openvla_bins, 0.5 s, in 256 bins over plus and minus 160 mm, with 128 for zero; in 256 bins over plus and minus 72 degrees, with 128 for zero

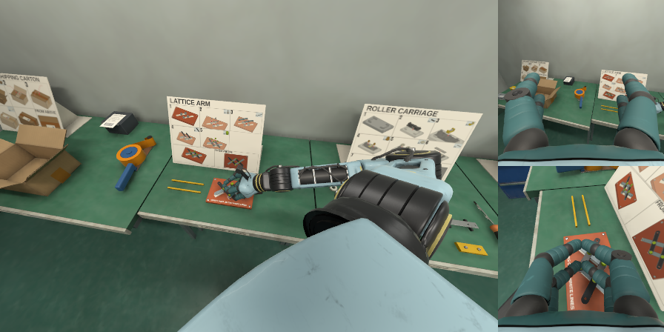R -76 81 627, -78 18 60, 29 -75 60, 0, tips 19 -5 130, 19 8 130, -19 7 130, -19 -7 130. L -496 96 33, -9 -73 68, 100 -6 7, 112, tips 19 66 131, 19 -66 131, -19 -66 131, -19 66 131. Base. Head -38 51. Camera 627, 0 -63 -78

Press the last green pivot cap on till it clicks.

132 127 124 128 128 128 0 128 128 128 128 128 128 128 128 128 128 128 128 128 128 128 128 128 128 255 128 128 128 128 128 128 128 128 128 128 128 128 128 128 128 128 128
